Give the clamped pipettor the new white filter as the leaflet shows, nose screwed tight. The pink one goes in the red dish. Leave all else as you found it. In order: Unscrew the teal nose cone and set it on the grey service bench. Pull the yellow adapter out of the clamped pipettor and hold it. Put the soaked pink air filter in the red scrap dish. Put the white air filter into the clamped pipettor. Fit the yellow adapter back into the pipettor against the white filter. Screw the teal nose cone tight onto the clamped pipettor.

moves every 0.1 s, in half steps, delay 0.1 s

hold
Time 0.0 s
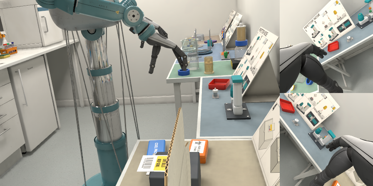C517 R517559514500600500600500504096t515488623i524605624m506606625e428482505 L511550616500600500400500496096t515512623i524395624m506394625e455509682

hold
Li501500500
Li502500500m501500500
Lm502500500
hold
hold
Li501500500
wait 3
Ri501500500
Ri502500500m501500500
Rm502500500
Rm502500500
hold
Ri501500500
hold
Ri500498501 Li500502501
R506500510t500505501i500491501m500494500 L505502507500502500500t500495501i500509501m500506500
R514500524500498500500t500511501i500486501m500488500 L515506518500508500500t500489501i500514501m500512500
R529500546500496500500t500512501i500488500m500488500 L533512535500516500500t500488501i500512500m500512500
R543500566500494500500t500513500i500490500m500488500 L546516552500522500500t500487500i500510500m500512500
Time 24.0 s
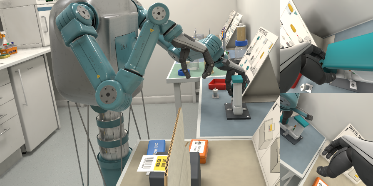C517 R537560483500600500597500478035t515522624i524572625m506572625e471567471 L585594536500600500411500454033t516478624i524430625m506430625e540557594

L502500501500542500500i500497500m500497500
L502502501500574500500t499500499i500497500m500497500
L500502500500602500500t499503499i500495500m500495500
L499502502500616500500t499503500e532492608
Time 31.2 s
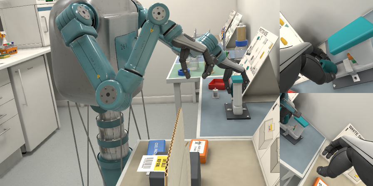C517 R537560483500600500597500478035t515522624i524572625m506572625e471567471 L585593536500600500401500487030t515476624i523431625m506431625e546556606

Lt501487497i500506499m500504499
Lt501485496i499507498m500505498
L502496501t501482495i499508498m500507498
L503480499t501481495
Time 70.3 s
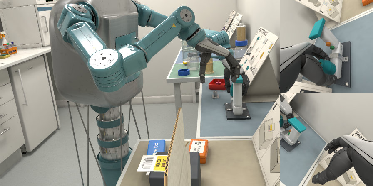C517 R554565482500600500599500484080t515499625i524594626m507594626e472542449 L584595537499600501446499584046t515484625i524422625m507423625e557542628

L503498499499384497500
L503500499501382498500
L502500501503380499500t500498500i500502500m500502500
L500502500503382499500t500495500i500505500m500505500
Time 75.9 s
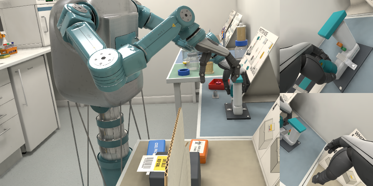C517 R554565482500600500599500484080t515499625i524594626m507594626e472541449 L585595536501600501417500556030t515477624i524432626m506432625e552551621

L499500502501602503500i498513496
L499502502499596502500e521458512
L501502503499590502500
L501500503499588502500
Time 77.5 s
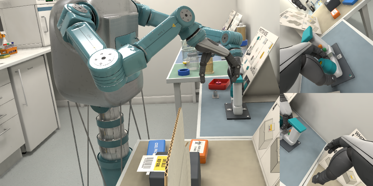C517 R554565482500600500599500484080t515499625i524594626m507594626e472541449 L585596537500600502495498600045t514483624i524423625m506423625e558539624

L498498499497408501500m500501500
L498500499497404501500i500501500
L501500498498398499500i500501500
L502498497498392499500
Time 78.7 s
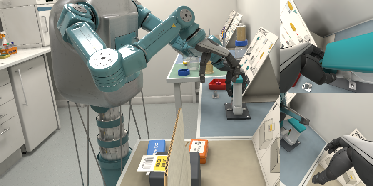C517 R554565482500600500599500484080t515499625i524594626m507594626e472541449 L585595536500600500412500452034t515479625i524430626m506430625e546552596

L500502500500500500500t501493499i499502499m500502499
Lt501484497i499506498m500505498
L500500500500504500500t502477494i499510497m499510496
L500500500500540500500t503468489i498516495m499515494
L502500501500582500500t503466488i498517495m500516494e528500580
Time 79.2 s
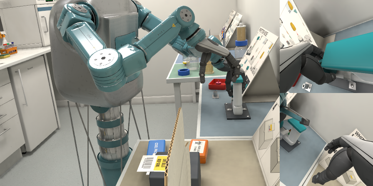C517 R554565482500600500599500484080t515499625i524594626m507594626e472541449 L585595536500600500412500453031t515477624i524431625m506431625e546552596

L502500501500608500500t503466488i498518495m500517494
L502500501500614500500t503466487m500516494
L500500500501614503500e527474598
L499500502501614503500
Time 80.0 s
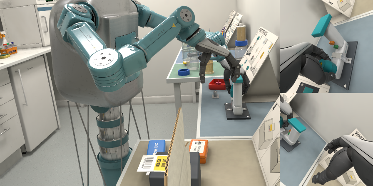C517 R554565482500600500599500484080t515499625i524594626m507594626e472541449 L584596536500600501445499583029t515476624i525431625m506431625e556543627

L502500501499588502500
L500500500500586500500
L498500499497580501500
L497500501499566502500t498467488i497520494
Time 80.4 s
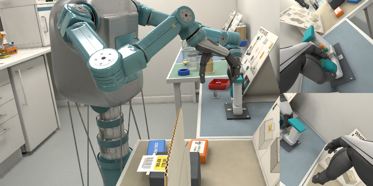C517 R554565482500600500599500484080t515499625i524594626m507594626e472541449 L585596536500600501505499600029t519475624i524431625m506432625e558539624

L497500501500548500500
L497500501500528500500
Lt492468487
hold
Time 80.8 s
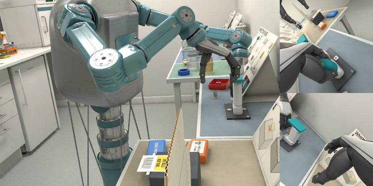C517 R554565482500600500599500484080t515499625i524594626m507594626e472541449 L585596536500600499538501592028t524475624i524430626m505434624e558538616

hold
L495500501502496501500t496479494i499514497m501509497
L495500501502492501500t498495499i500503499m500502499
Lt500501500i500499500m500499500
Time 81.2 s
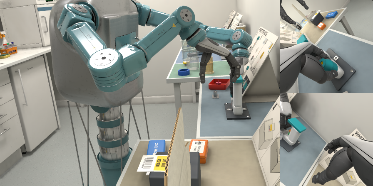C517 R554565482500600500599500484080t515499625i524594626m507594626e472541449 L585596536500600499537501593028t523475624i524430626m505433625e558539616

L495500501502498501500t500501500i500499500m500499500
L496500502500494500500t500501500i500498500m500498500
L496500502500490500500t501501500i500497500m500498500e503494515
L484496507500492500500t498506500i500494500m500493500
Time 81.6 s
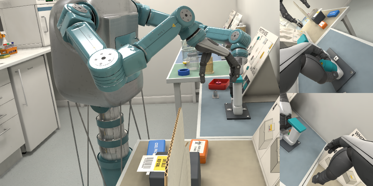C517 R554565482500600500599500484080t515499625i524594626m507594626e472541449 L585596536500600500533500594033t523478624i524429626m505431625e558539617

L471488514t496504500i500497500m501495500
L458480524500496500500t494507500i500494500m502491500
L451472534500490500500t495510500i500490500m501489500
L460462542500480500500t496515500i500485500m501486500
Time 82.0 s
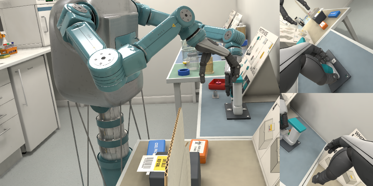C517 R554565482500600500599500484080t515499625i524594626m507594626e472541449 L579593539500600500529500596045t519483624i524423626m506423625e559538625

L476454546500470500500t498515500i500486499m500487500
L485450549502466501500
L487448550501464503500t499505500
L489448551499464502500i500499500
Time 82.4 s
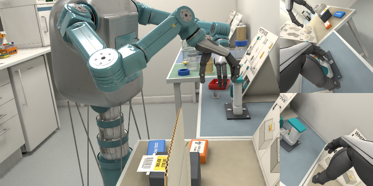C517 R554565482500600500599500484080t515499625i524594626m507594626e472541449 L573585548501600500511500599077t516499624i524406625m506407625e558533640

L489448551500464500500
L488450549500464500500
L487452546502466501500
L491460539501472503500
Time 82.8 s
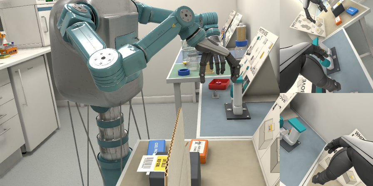C517 R554565482500600500599500484080t515499625i524594626m507594626e472541449 L571574559501600500485500599080t515501624i524405625m506406625e554528654

L495470529499480502500
L496486514500490500500
L500496504
L500500500
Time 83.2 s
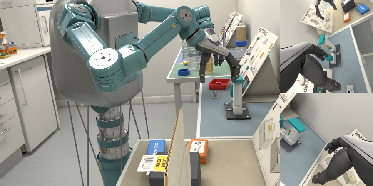C517 R554565482500600500599500484080t515499625i524594626m507594626e472541449 L569567565500600500470500595080t515501624i524405625m506406625e552525660

hold
hold
hold
hold
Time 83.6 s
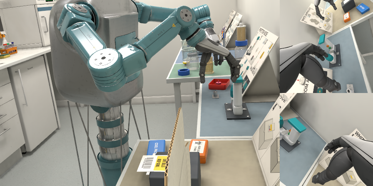C517 R554565482500600500599500484080t515499625i524594626m507594626e472541449 L569567565500600500470500595080t515501624i524405625m506406625e552525660

hold
hold
hold
hold
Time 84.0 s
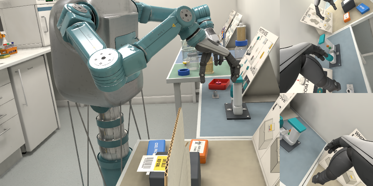C517 R554565482500600500599500484080t515499625i524594626m507594626e472541449 L569567565500600500470500595080t515501624i524405625m506406625e552525660

done
